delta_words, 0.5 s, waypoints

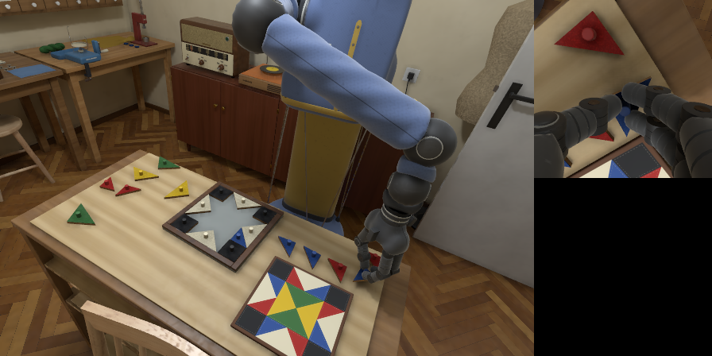R 316 605 459, 0 100 0, 40 0 -92, 1, tips 0 -13 177, 15 8 177, -15 13 179. Base. Camera 663, 6 60 80, 100 -9 0

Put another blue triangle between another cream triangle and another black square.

R left 86 up 32 away 25 ccw 2 close 1t500504498i500500500m500496498 B500500500
